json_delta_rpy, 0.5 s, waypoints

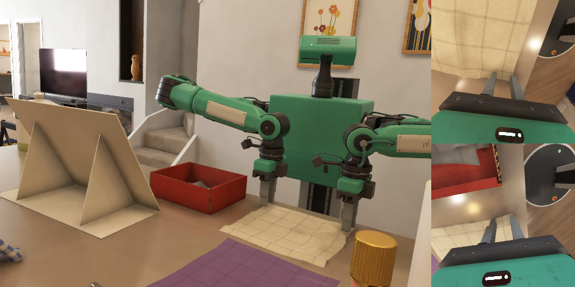R 457 15 940, 0 0 -100, -100 1 0, 31. L 465 240 939, 0 0 -100, -100 1 0, 31. Base. Camera 1329 427 1286, -81 -55 -20, -57 82 6

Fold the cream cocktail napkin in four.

{"right": {"position": {"x": -0.4, "y": 0.7, "z": -3.8}, "rotation": {"roll": -0.1, "pitch": -0.6, "yaw": 0.3}}, "left": {"position": {"x": 0.4, "y": 0.4, "z": -3.7}, "rotation": {"roll": 0.2, "pitch": 0.5, "yaw": -0.5}, "grip": 0.25}, "base": {"forward": 0.0, "left": 0.2, "turn_left": 0.0}}
